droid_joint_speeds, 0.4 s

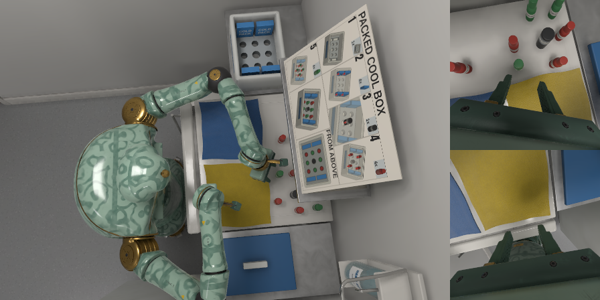R joints 141 31 -86 122 -92 113 -124, 377 -89 152, 0 0 -100, 0 -100 0, 50. L joints 124 20 -89 96 -123 95 25, 600 15 101, 39 -17 -91, -41 -91 0, 52. Torso joints 154. Base. Camera 423 -138 1277, 1 21 -98, 100 -5 0

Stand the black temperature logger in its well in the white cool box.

[0.00, 0.00, 0.00, 0.00, 0.00, 0.00, 0.00, 0.55, -0.12, -0.50, -0.04, -0.80, 0.02, -0.15, -0.26, 0.53, 0.000, 0.000, 0.000, 0.000]
